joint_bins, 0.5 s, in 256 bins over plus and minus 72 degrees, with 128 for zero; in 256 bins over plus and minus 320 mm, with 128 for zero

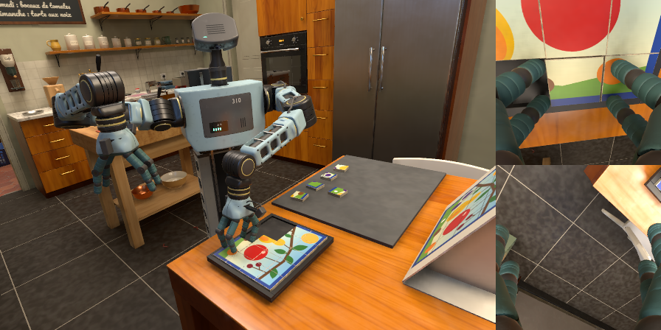R joints 125 69 -108 98 -76 103 144, 451 -363 260, 0 0 -100, 43 91 0, 112, tips 19 -66 131, 19 66 131, -19 66 131, -19 -66 131. L joints 89 -8 -106 61 -84 67 2, 490 -121 39, 6 -13 -99, 41 -90 14, 53, tips 19 34 130, 19 -35 131, -19 -35 131, -19 35 131. Torso joints 638. Base. Camera 1146 -302 526, -88 31 -36, 36 93 -9

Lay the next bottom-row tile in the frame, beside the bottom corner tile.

128 128 128 128 128 128 128 255 128 128 128 128 128 128 128 128 128 128 128 128 128 128 128 128 128 128 128 120 128 128 128 128 128 128 128 128 128 128 128 128 128 128 128 128
